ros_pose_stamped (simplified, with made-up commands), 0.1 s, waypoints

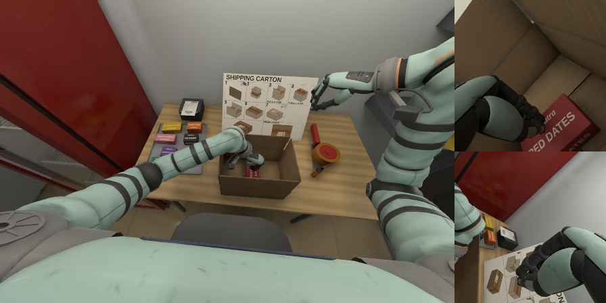R 396 -190 387, 15 21 -97, 55 79 26, 0, tips 10 35 104, 18 41 105, 3 42 105. L 370 -78 72, 0 0 -100, -1 100 0, 0, tips 13 -34 104, 18 -42 106, 3 -41 105. Base. Camera 72 5 646, 54 5 -84, 9 -100 0
right_pose: {position: {x: 0.3957, y: -0.1897, z: 0.3869}, orientation: {x: 0.298, y: 0.945, z: 0.125, w: 0.039}}
right_gripper: {position: 0.0000}
right_thumb: {thumb_x: 0.0100, thumb_y: 0.0348, thumb_z: 0.1036}
right_index: {index_x: 0.0177, index_y: 0.0409, index_z: 0.1046}
right_middle: {middle_x: 0.0033, middle_y: 0.0417, middle_z: 0.1053}
left_pose: {position: {x: 0.3704, y: -0.0785, z: 0.0717}, orientation: {x: -0.006, y: 1.000, z: 0.002, w: 0.002}}
left_gripper: {position: 0.0000}
left_thumb: {thumb_x: 0.0126, thumb_y: -0.0344, thumb_z: 0.1045}
left_index: {index_x: 0.0181, index_y: -0.0422, index_z: 0.1055}
left_middle: {middle_x: 0.0031, middle_y: -0.0408, middle_z: 0.1051}
base: {forward: 0.0000, left: 0.0000, turn_left: 0.000}

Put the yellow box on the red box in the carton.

right_pose: {position: {x: 0.3958, y: -0.1891, z: 0.3871}, orientation: {x: 0.300, y: 0.945, z: 0.125, w: 0.038}}
right_thumb: {thumb_x: 0.0098, thumb_y: 0.0358, thumb_z: 0.1031}
right_index: {index_x: 0.0178, index_y: 0.0399, index_z: 0.1043}
right_middle: {middle_x: 0.0035, middle_y: 0.0405, middle_z: 0.1042}
left_pose: {position: {x: 0.3704, y: -0.0785, z: 0.1317}, orientation: {x: -0.006, y: 1.000, z: 0.001, w: 0.003}}
left_gripper: {position: 0.0077}
left_thumb: {thumb_x: 0.0126, thumb_y: -0.0209, thumb_z: 0.1060}
left_index: {index_x: 0.0186, index_y: -0.0562, index_z: 0.1080}
left_middle: {middle_x: 0.0026, middle_y: -0.0573, middle_z: 0.1076}
base: {forward: -0.0001, left: -0.0001, turn_left: 0.000}
